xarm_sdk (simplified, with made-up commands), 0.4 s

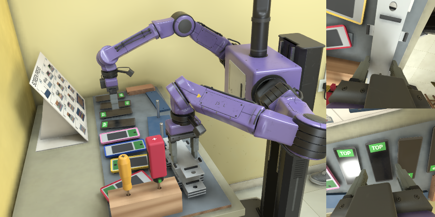R 620 -169 73, 0 0 -100, 12 -99 0, 75. L 394 323 98, 1 0 -100, -98 -18 -1, 55. Base. Camera 514 1118 662, -7 -89 -45, -99 11 -6
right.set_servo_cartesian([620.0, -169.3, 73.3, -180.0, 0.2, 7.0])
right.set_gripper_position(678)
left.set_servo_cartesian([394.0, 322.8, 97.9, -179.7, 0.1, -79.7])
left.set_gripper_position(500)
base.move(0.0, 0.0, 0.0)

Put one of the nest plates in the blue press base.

right.set_servo_cartesian([620.1, -169.9, 73.1, -179.9, 0.2, 7.0])
left.set_servo_cartesian([410.3, 217.7, 138.3, -179.9, -0.1, -84.2])
left.set_gripper_position(447)
